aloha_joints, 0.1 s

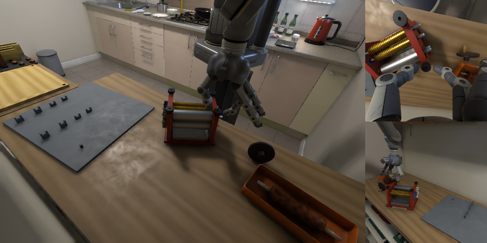R joints -46 21 3 110 -16 56 -83, 385 378 164, 0 0 -100, -49 87 0, 35, tips 0 -30 176, 30 125 157, 0 28 178, -30 125 157. Torso joints 792. Base. Camera 745 682 480, -45 -62 -65, -84 54 7
[-0.808, 0.375, 0.060, 1.926, -0.285, 0.978, -1.457, 0.23, 0.000, -0.030, 0.176, 0.030, 0.125, 0.157, 0.000, 0.028, 0.178, -0.030, 0.125, 0.157, 0.792, 0.000, 0.000, 0.000]

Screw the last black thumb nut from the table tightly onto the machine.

[-0.727, 0.378, 0.155, 1.926, -0.332, 0.981, -1.848, 0.23, 0.000, -0.030, 0.176, 0.030, 0.125, 0.157, 0.000, 0.027, 0.177, -0.030, 0.125, 0.157, 0.792, 0.000, 0.000, 0.000]
